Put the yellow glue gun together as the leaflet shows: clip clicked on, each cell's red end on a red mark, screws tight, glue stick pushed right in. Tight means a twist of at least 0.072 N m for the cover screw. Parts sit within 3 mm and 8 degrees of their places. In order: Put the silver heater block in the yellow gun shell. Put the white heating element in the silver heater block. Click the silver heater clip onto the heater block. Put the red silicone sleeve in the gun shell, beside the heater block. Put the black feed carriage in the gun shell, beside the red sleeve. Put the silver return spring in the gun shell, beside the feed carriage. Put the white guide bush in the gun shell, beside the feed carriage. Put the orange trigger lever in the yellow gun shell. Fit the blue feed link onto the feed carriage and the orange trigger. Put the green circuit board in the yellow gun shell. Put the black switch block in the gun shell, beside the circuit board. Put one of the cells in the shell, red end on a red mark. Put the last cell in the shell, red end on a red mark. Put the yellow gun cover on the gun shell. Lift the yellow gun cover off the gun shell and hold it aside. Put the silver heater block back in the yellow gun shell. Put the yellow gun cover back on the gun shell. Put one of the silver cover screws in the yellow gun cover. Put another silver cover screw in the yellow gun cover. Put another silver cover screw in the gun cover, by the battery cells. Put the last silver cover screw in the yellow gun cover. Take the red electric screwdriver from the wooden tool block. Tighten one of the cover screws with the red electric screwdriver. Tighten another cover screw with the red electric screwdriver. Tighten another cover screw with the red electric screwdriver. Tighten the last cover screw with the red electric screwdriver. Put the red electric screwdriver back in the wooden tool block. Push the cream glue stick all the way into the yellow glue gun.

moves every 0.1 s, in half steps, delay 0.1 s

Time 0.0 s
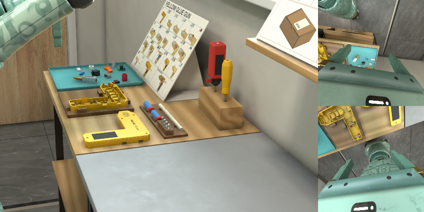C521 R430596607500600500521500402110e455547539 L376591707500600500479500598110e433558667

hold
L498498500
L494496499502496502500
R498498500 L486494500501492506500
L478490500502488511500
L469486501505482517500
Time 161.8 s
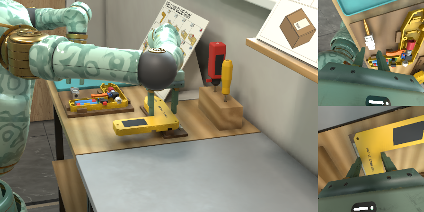C521 R505646598500600499405500469058e500589526 L434643653497598480599501489034e388604716

L499506496522456502500
L498504498520464503500
L498504500513472504500
L498504500508484501500
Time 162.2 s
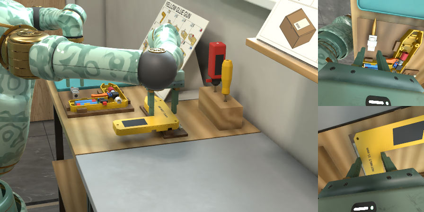C521 R505646598500600499405500469058e500589526 L434645652500600497597501523034e394602713

L498504500
L498502500
L500502500
hold
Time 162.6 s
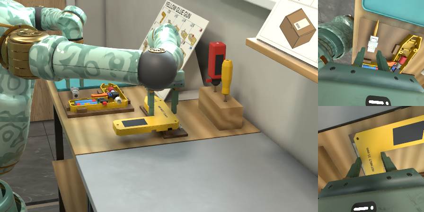C521 R505646598500600499405500469058e500589526 L434645652500600501595500530034e396601712

hold
hold
L500510498
L500522498
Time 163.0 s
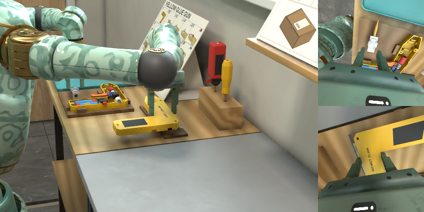C521 R505646598500600499405500469058e500589526 L434646653500600501596500529034e396602712

L500522498
L500516500
L498510500
L498506500
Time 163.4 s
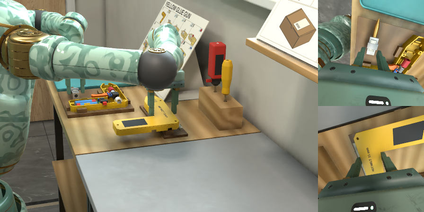C521 R505646598500600499405500469058e500589526 L434651652499600501596500529034e395604712

hold
hold
L500500498500500498483
hold
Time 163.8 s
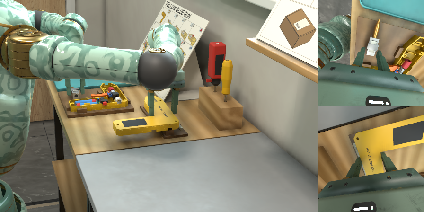C521 R505646598500600499405500469058e500589526 L434651652500600501596500529034e395605712

hold
hold
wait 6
L500484500
L500468500
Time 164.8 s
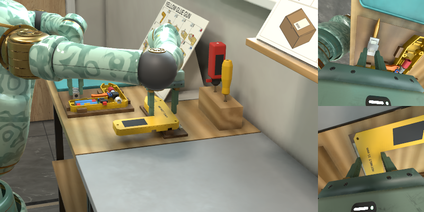C521 R505646598500600499405500469058e500589526 L434651652500600501596500529022e395605712

L508448503
L523438508
L553450521
L578472531
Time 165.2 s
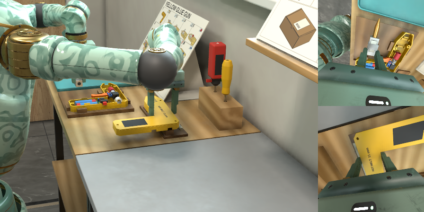C521 R505646598500600499405500469058e500589526 L438640654500600501596500529022e397598712

L584488534500498500500
L576500531
L561510526
L545516520
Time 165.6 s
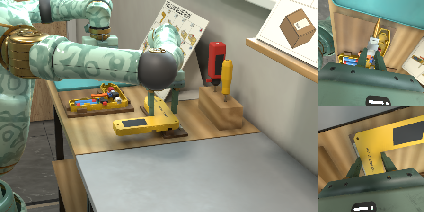C521 R505646598500600499405500469058e500589526 L456638661499600500595501530022e402593709

L528520513
L513520506
L504516503
L500510500
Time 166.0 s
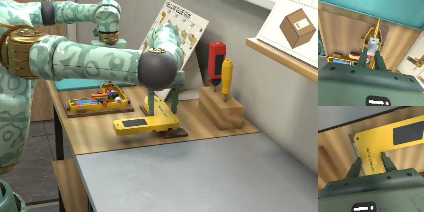C521 R505646598500600499405500469058e500589526 L461643664500600501595500530022e404595707

L498506498
hold
L498500500
hold
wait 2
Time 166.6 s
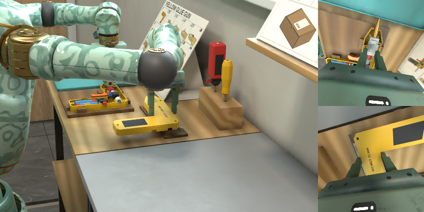C521 R505646598500600499405500469058e500589526 L461644664500600501595500530022e404596707

hold
L500500500
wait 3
L498500500
L498504500
L500508502502502498500
